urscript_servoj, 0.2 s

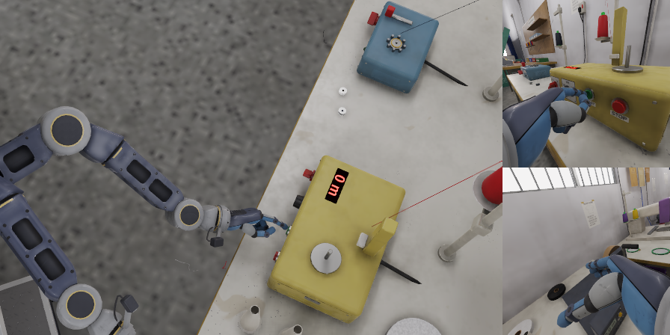R joints 109 -68 83 142 154 14 -11, 622 -276 357, 89 -30 -34, -31 -95 4, 81, tips 13 -10 103, 18 89 104, 3 90 105, -11 90 102. L joints 26 90 58 81 -3 -29 -12, 904 -26 53, 38 -67 -64, -92 -34 -20, 0, tips 28 -65 80, 24 -93 102, 4 -34 54, -8 -32 49. Torso joints 589. Camera 581 -409 1543, 22 35 -91, 93 -36 9
servoj([1.9098, -1.1880, 1.4512, 2.4855, 2.6902, 0.2363, -0.1863]) # right
rq_move(0) # right
set_thumb([0.013, -0.010, 0.103]) # right
set_index([0.018, 0.089, 0.104]) # right
set_middle([0.003, 0.090, 0.105]) # right
set_ring([-0.011, 0.090, 0.102]) # right
servoj([0.4621, 1.5749, 1.0141, 1.4070, -0.0602, -0.5137, -0.2101]) # left
rq_move(255) # left
set_thumb([0.028, -0.065, 0.080]) # left
set_index([0.024, -0.093, 0.102]) # left
set_middle([0.004, -0.034, 0.054]) # left
set_ring([-0.008, -0.032, 0.049]) # left
set_torso([0.589])

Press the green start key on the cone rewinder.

servoj([1.9107, -1.1883, 1.4518, 2.4850, 2.6903, 0.2363, -0.1861]) # right
servoj([0.4423, 1.5777, 1.0129, 1.3790, -0.0520, -0.5048, -0.2095]) # left
